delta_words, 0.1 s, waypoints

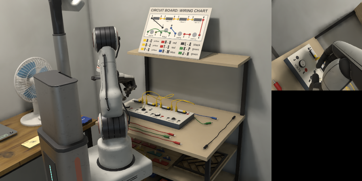R -83 655 1683, 28 96 -2, 38 -9 92, 8, tips 25 45 155, 25 88 157, 9 62 105, -14 57 94, -31 56 85. Camera 1519, -2 34 94, 100 5 0

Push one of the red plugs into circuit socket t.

R left 24 down 55 near 34 tipaway 1 cw 6 tipleft 10 open 1t500499500i499499500m500499500r500500500l500500500
